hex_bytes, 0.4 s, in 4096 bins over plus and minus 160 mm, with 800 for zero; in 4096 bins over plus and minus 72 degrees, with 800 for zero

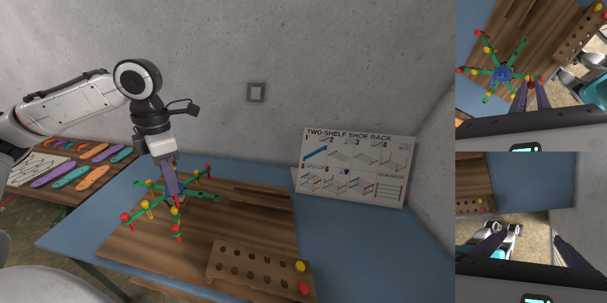R 393 232 -16, 0 100 0, 90 0 -44, 128. L -148 298 285, 1 100 -1, 54 -1 -84, 20. Base. Camera 552, 0 55 84, 100 0 0

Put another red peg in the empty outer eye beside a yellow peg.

8008008008008008000005412C47F480D7FA801FFD800800800
